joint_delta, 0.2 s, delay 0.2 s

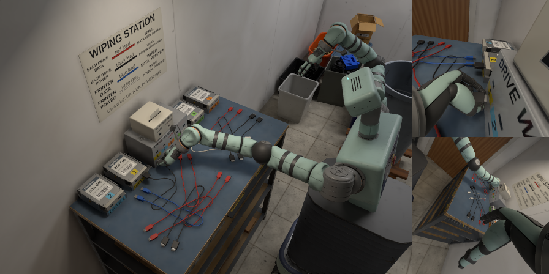R joints 49 94 7 112 -93 105 123, 418 -309 234, 16 -8 -98, 42 91 0, 81, tips 13 -10 103, 18 89 104, 3 90 105. L joints 93 4 75 42 -69 -68 133, 781 384 38, 76 7 -64, 30 -92 25, 4, tips 0 -30 101, 15 -54 106, 6 -38 52. Torso joints 160. Base. Camera 100 1050 1132, 39 -58 -71, -84 -55 0

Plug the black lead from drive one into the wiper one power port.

R508500491497500500498500t500500500 L430560230457769398588496t514489498i501520492m500500500 B500500500
